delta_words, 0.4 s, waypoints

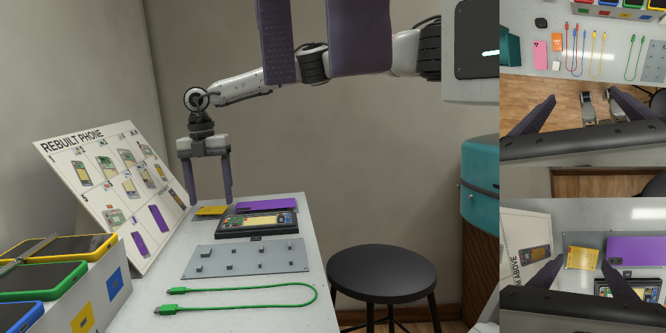R -132 269 907, 0 100 0, 97 0 -23, 88. L 36 -13 227, 0 100 0, -16 0 99, 128. Camera 313, -2 21 98, 99 11 0

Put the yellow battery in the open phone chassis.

R left 1 down 18 away 1 cw 1 L tipaway 0
